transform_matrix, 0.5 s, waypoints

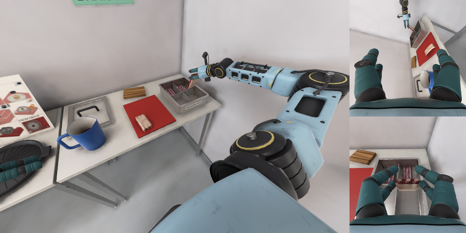R 554 -594 204, 87 -16 -47, -18 -98 0, 32, tips 19 -26 130, 19 22 130, -19 34 131, -19 -33 131. L 417 107 341, 23 -95 -22, -34 13 -93, 112, tips 19 66 131, 19 -66 131, -19 -66 131, -19 66 131. Base. Camera 114 -54 534, 52 -45 -72, -65 -76 0
right matrix: 0.462 -0.178 0.869 0.554 -0.082 -0.984 -0.157 -0.594 0.883 0.001 -0.469 0.204; gripper: 0.032; thumb: 0.019 -0.026 0.130; index: 0.019 0.022 0.130; middle: -0.019 0.034 0.131; ring: -0.019 -0.033 0.131
left matrix: -0.911 -0.339 0.234 0.417 -0.293 0.133 -0.947 0.107 0.290 -0.931 -0.220 0.341; gripper: 0.112; thumb: 0.019 0.066 0.131; index: 0.019 -0.066 0.131; middle: -0.019 -0.066 0.131; ring: -0.019 0.066 0.131
base: 0.000 0.000 0.000

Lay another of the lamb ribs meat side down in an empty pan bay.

right matrix: 0.577 -0.173 0.798 0.534 -0.093 -0.985 -0.147 -0.591 0.811 0.010 -0.585 0.113; thumb: 0.019 -0.025 0.130; index: 0.019 0.022 0.129; middle: -0.019 0.024 0.130; ring: -0.019 -0.022 0.129
left matrix: -0.911 -0.339 0.235 0.416 -0.293 0.132 -0.947 0.107 0.290 -0.931 -0.220 0.341
